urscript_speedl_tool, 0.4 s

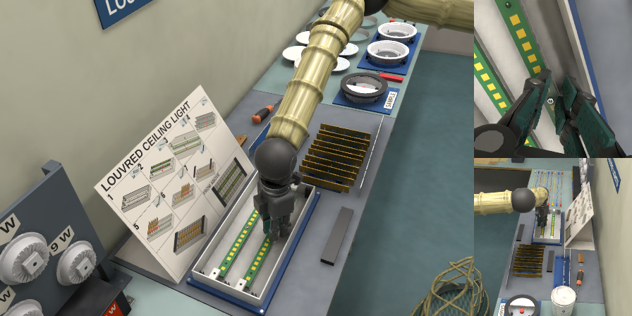R 34 775 611, -1 100 0, 43 1 -90, 17. Camera 812, -5 66 75, 100 8 0

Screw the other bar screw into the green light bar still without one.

speedl(in_tool([0.000, 0.000, 0.003, 0.00, 0.00, -0.01]), a=5)
rq_move(254)
